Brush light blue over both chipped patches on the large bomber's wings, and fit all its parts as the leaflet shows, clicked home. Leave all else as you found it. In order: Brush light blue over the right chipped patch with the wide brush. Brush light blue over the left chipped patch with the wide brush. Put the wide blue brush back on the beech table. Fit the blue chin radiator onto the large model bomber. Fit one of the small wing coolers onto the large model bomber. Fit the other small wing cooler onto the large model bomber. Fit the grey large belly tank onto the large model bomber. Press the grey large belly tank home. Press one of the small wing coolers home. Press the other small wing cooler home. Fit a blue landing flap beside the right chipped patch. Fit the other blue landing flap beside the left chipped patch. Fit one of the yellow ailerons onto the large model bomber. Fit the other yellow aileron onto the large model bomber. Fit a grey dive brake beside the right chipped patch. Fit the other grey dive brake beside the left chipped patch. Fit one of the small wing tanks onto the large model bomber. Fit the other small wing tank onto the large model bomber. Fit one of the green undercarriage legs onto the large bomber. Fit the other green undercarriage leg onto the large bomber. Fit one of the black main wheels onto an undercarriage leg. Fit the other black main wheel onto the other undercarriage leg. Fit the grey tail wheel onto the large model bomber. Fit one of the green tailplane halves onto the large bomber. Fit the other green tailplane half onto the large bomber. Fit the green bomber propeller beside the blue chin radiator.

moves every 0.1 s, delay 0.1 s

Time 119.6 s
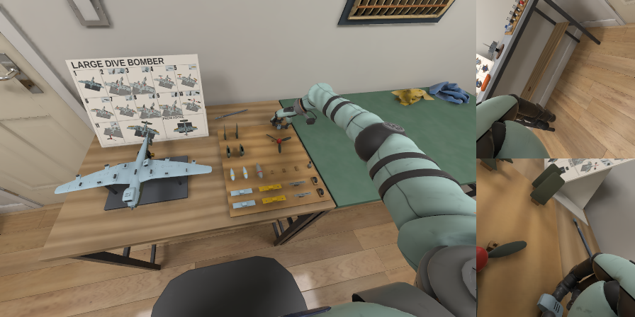C553 R548624389495600503406495533005t515526590i516550592m505536557e581566312 L360608224505598479600495504081t513510603i518411604m503410605e387543161

R501488499
R501493499m500500498
hold
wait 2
Rm500501499
hold
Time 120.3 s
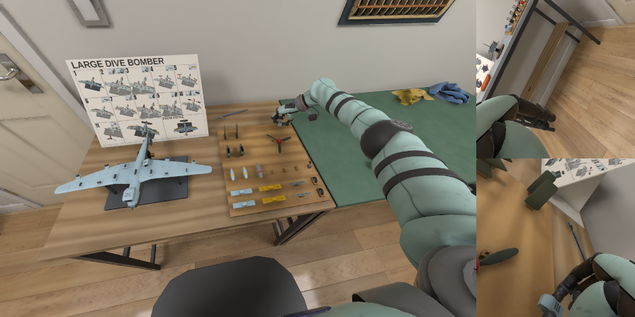C553 R548620389495600503406494533005t514526590i515550592m505537553e583564312 L360608224505598479600495504081t513510603i518411604m503410605e387543161

hold
R501499498
hold
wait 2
R501498495500496500500
R503498491500492500500
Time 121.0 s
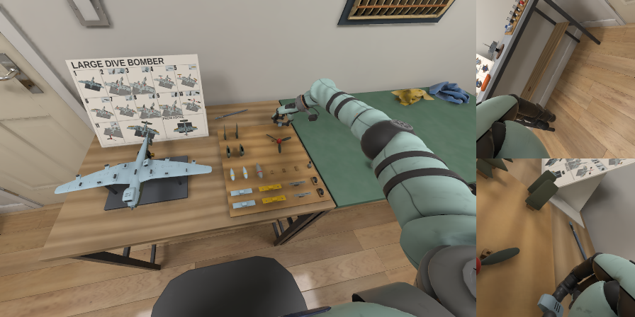C553 R548620388495600503406494533005t514526590i515550592m505537553e583564312 L360608224505598479600495504081t513510603i518411604m503410605e387543161

R504498487500488501500
R505498484500484501500
R506499482500482501500
R506499481500482501500e498508499
R506499480499481501500e496509498
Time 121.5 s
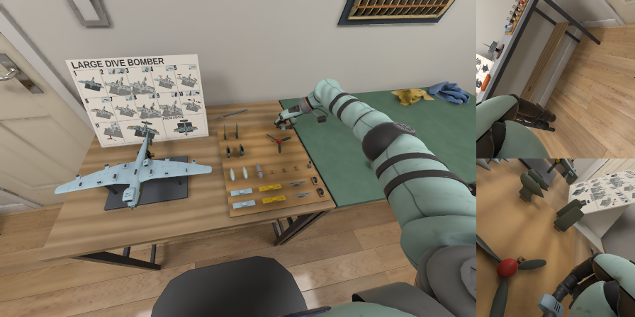C553 R550620381493600502400493506005t514526590i515550592m505537553e584565311 L360608224505598479600495504081t513510603i518411604m503410605e387543161

R506499480499481501500e496507500
R506498481499481501500e495504500
R506498481499481501500e495502500
R506499480499481501500e496505500
R505499481499481501500e495504500
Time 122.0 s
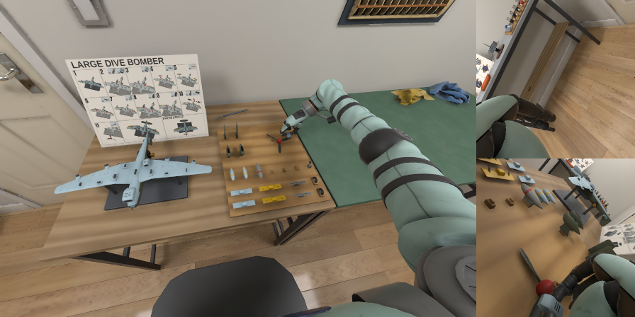C553 R554620371491600498405491471005t514526590i515550592m505537553e584568310 L360608224505598479600495504081t513510603i518411604m503410605e387543161

R505499482499481501500e494502501
R505499484499482501500e492499503
R504500487499483501500
R503500489499484500500
R503504488499490500500
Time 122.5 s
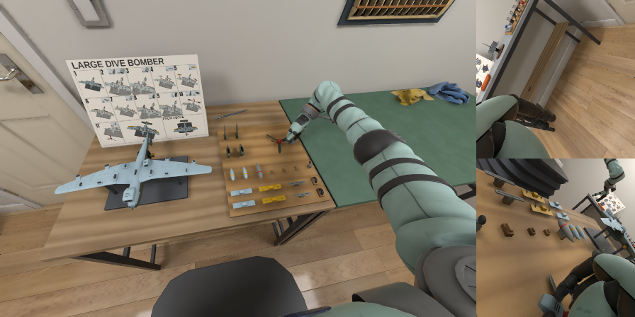C553 R556621363490599494420489441005t514526590i515550592m505537553e581569311 L360608224505598479600496504081t513510603i518411604m503410605e387543161

R503508488500496500500
R503505492
R502501496
Rt501504499i501494497
hold
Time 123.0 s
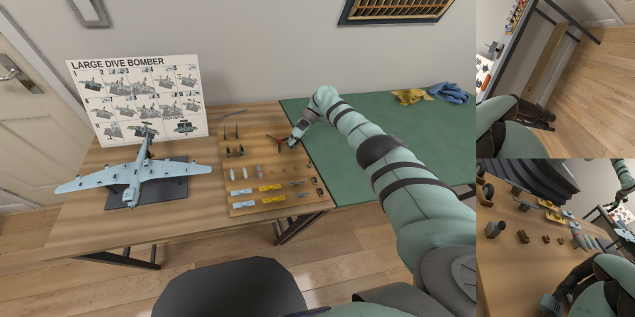C553 R557624359491599493424489436005t514526590i515550592m505537553e584571309 L360608224505598479600496504081t513510603i518411604m503410605e387543161

hold
R500502499
R500505500
R500506500
R500504499t501503499i501496498
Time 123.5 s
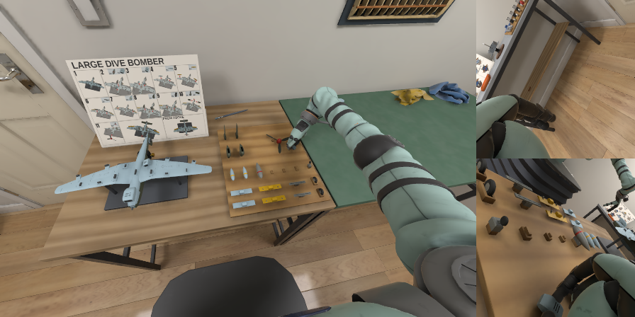C553 R557626360491599493424488436005t515526591i515549592m505537553e582572310 L360608224505598479600495504081t513510603i518411604m503410605e387543161

Rt500501500i500499500
R500499499t500499500i500501500
Rt500499500
Rt500498500i500502500
Rt500497500i500502499
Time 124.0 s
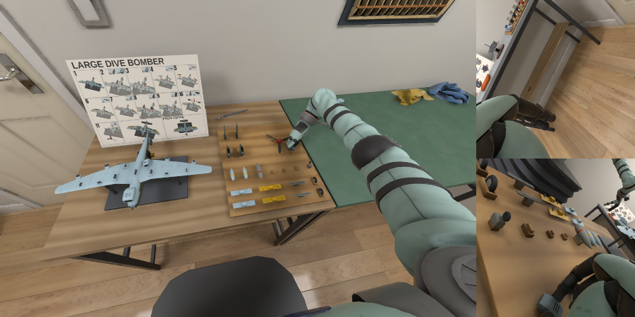C553 R557627360491599493424488436007t515524591i515551592m505537553e581572310 L360608224505598479600495504081t513510603i518411604m503410605e387543161

Rt499494500i499508499m500500501
Rt499492500m500499505
Rt498493500i499506500m500499506
Rt499495500m500499506
Rt499497500m500500505
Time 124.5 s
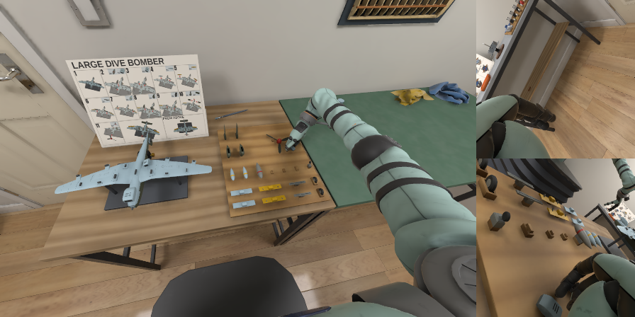C553 R557626360491599493424489436019t514516590i514559591m505536558e581572310 L360608224505598479600495504081t513510603i518411604m503410605e387543162

hold
Rt499500500
hold
Rt500501500m500500501
Rt500501500
R501496498t500502500
R501491498
R502483498t501503500
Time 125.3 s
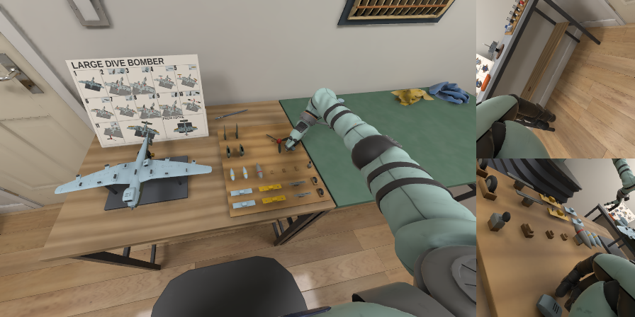C553 R557626360491599493424489436019t513516590i514559591m505536562e582572310 L360608224505598479600495504081t513510603i518411604m503410605e387543161

R502478498500501501500
R501485498500507501500
R501494499500514500500
R501498499500517500500
R501498499500518500500
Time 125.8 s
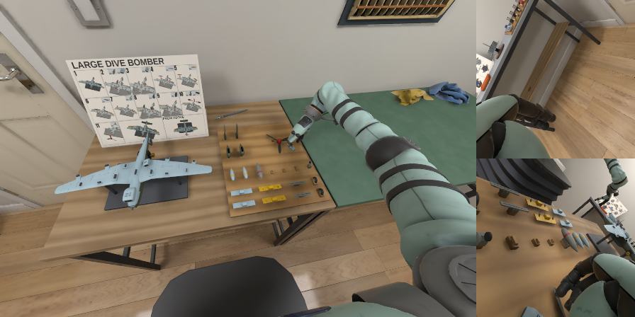C553 R557619360490599495418489444016t514519590i514559591m505536562e590571307 L360608224505598479600495504081t513510603i518411604m503410605e387543161

R501498498500519500500
R501499498500519500500
R501499499501519500500
R501498499500519500500
R501498498500518501500
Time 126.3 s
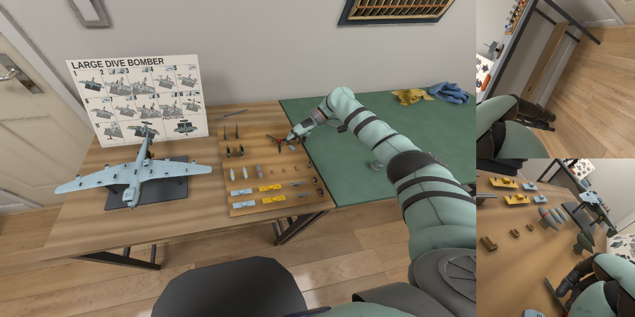C553 R557619360490600499403490476016t514519590i514559591m505536562e601574299 L360608224505598479600495504081t513510603i518411604m503410605e387543162

R501499498500518501500
R501499499500518500500
R500498499500518500500
R500498499500519500500
R501499499500519500500
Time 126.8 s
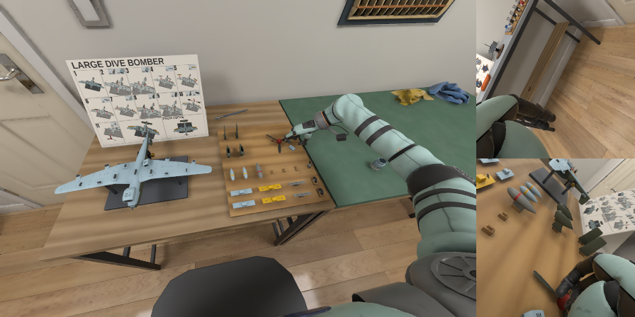C553 R557619359490600502401490511016t514519590i514559591m505536562e609575291 L360608224505598479600495504081t513510603i518411604m503410605e387543162

R501499499500518500500
R500498498500518500500e512493490
R500498498500518500500
R501499499500518500500
R501499499500519500500
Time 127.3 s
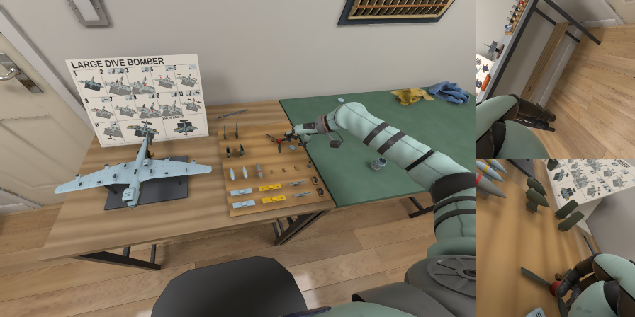C553 R557619359492600504411491545016t514519590i514559591m505536562e616572285 L360608224505598479600496504081t513510603i518411604m503410605e387543162

R500499499500519500500
R500498499500518500500
R500498499500518500500
R500499499500518500500
R500499499500518500500
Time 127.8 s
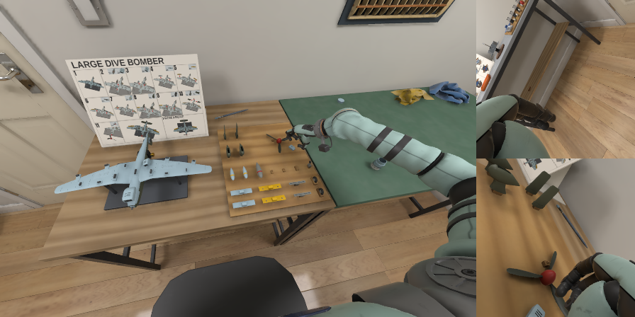C553 R558619359495600506432492573016t514519590i514559591m505536562e619569282 L360608224505598479600496504081t513510603i518411604m503410605e387543162

R501498499500519500500
R501498499500519500500
R500499499500519500500
R500499499499519500500
R500499499499518500500
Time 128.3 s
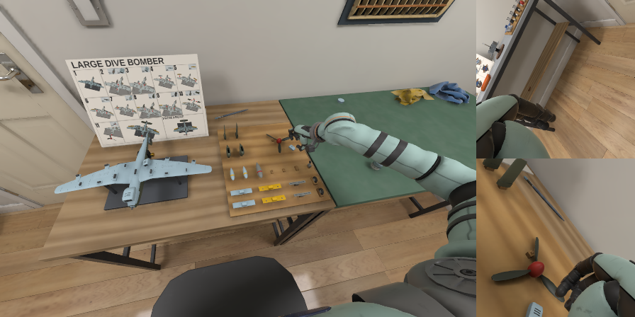C553 R558619359497600508462492592016t514519590i514559591m505536562e619570281 L360608224505598479600496504081t513510603i518411604m503410605e387543162

R500499499500518500500
R500499499500519500500
R500498499500519500500
R500498499500519499500
R500499499499518500500
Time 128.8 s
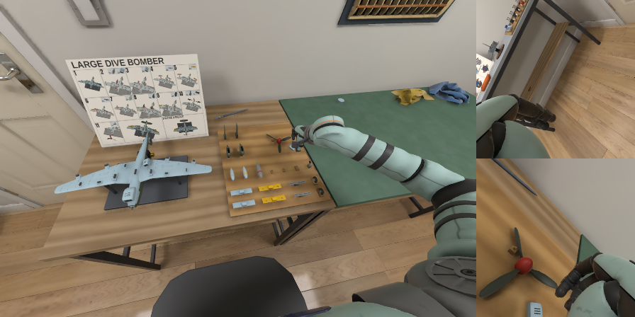C553 R558619359499600507497493600016t514519590i514559591m505536562e615575283 L360608224505598479600496504081t513510603i518411604m503410605e387543162

R500499500499518500500
R501499500500519500500
R500499499500519500500
R500499499499518500500
R500499499499518499500
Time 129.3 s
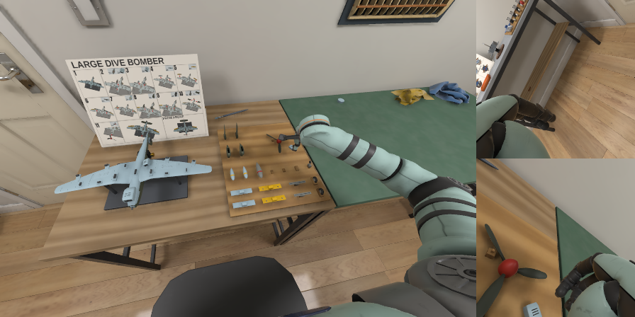C553 R558619359501600506532494595016t514519590i514559591m505536562e609581288 L360608224505598479600496504081t513510603i518411604m503410605e387543162

R500499499500519499500
R501499499500519500500
R501498499500518500500
R501499499500516500500
R500499500500514500500
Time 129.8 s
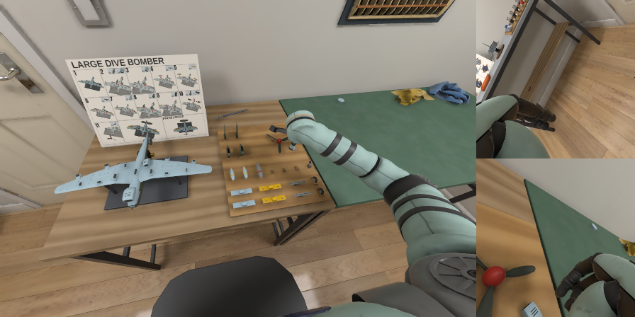C553 R558619359503600505563495578016t514519590i514559591m505536562e600586292 L360608224505598479600495504081t513510603i518411604m503410605e387543162

R501500500500511500500
R501502499500508500500
hold
hold
hold
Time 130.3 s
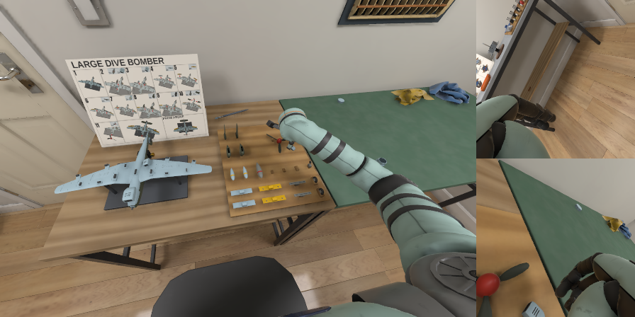C553 R558620359503600504576495565016t514519590i514559591m505536562e595589294 L360608224505598479600495504081t513510603i518411604m503410605e387543162

R501504500500501499500
R501509500499502499500
R500511499
R500510499
R501508500
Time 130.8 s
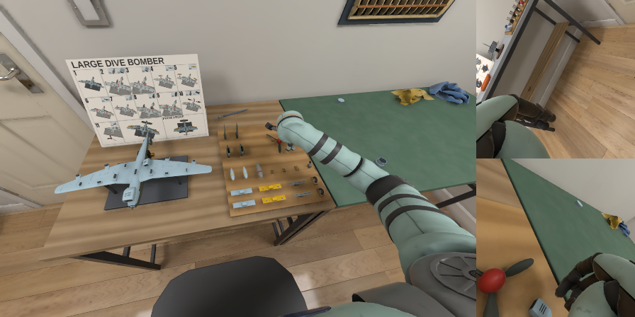C553 R558623359505600503577495564016t514519590i514559591m505536562e594590294 L360608224505598479600495504081t513510603i518411604m503410605e387543162

R501506499
hold
hold
hold
Rt500504500i500495500
hold
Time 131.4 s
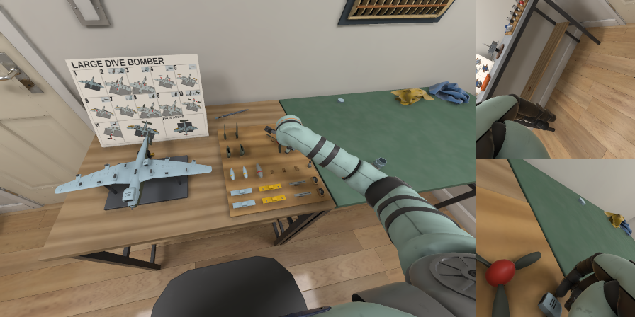C553 R558627359505600503577495564016t514519590i514559591m505536562e594591293 L360608224505598479600495504081t513510603i518411604m503410605e387543162

Ri501495500
Rt501503500i501495500
Ri501495500
Rt500502500i500495500
Rt500503500i500495500
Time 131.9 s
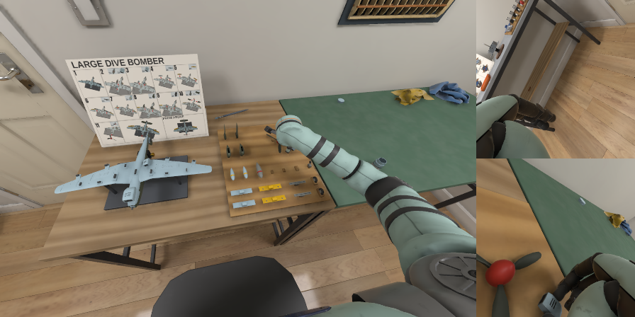C553 R558626359505600503577495564008t515524590i515552592m505536562e594591293 L360608224505598479600495504081t513510603i518411604m503410605e387543162

Rt500499500i500499500
Rt500501499i500498498m500500499
Rt500503498i501496497m500500497
hold
R501496499t501505499i501496499m500500497
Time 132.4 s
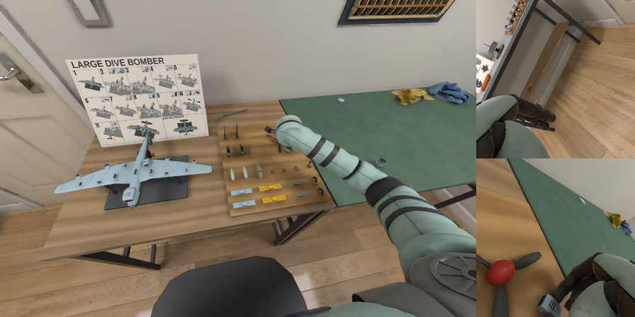C553 R558626359505600503577495564006t515524590i515549591m505536562e594591293 L360608224505598479600495504081t513510603i518411604m503410605e387543162

R501493499m500500497
R500490500t500504499
R500488500i500495498m500500497
R501486499
R501488499
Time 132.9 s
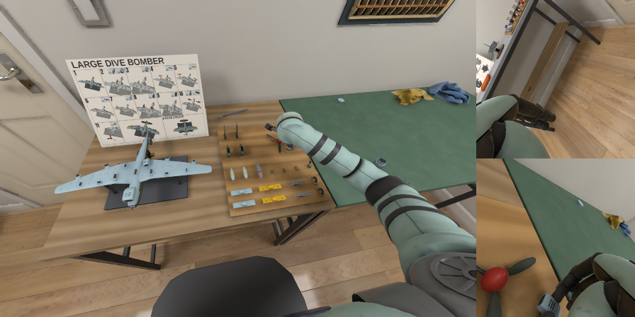C553 R558623359504600503577495564005t515525590i515549592m505536557e594590294 L360608224505598479600495504081t513510603i518411604m503410605e387543162

R501493499t501505498m500500498
hold
hold
Rm500501498
R498494499
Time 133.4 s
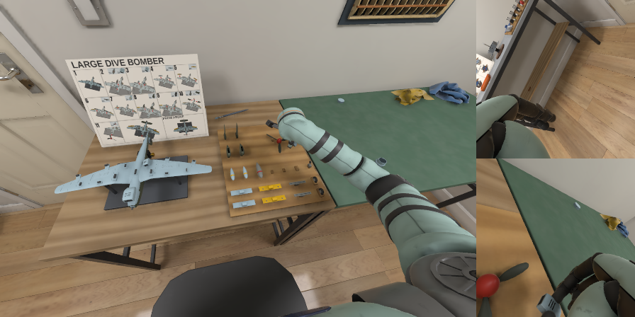C553 R558620359505600503577495564005t515526590i515549592m506537555e594589294 L360608224505598479600495504081t513510603i518411604m503410605e387543162

R494486497
R489482495501498500500
R483485494501493499500
R479488493501487499500
R477491492502484499500
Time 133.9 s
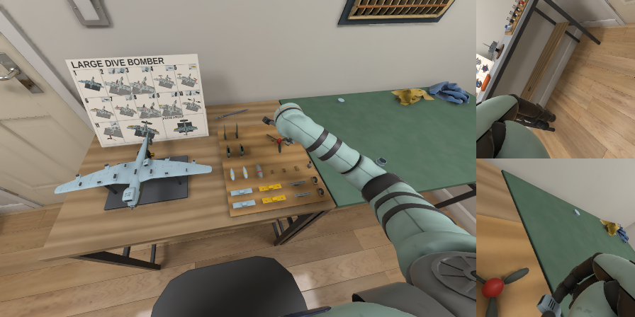C553 R553614358505600504573494568005t515526590i515549592m506538553e592589296 L360608224505598479600495504081t513510603i518411604m503410605e387543162

R475492491502482499500
R472493491502482499500e498495504
R470493490502482499500
R469493490502482499500
R468494489502482500500
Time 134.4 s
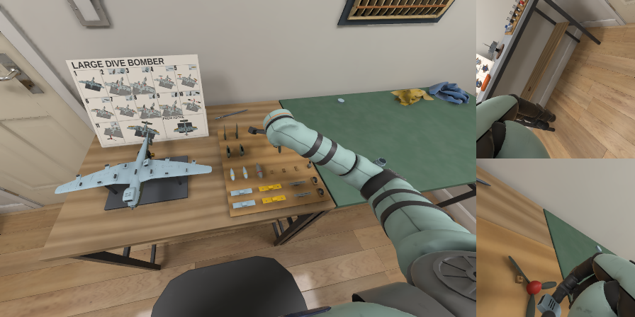C553 R538611354506599510547489587005t515526590i515549592m506538553e590588298 L360608224505598479600495504081t513510603i518411604m503410605e387543162

R468493489502482500500
R469493490502482500500
R469493490502482501500
R469493489502481501500
R469493489502481500500e494494507
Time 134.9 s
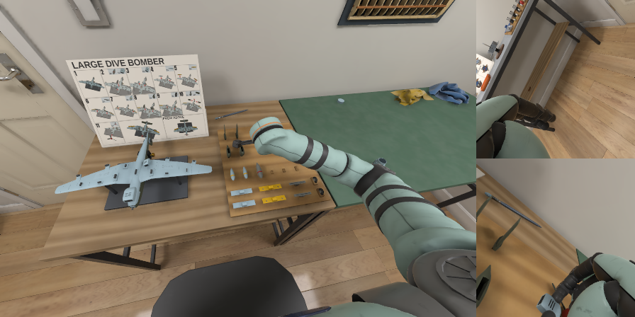C553 R520608349502599515515485598005t515526590i515549592m506538553e586587300 L360608224505598479600495504081t513510603i518411604m503410605e387543162

R469493490503482501500e493493508
R469493490502482501500
R469493490502482501500
R469493490502482502500
R470493490502482502500
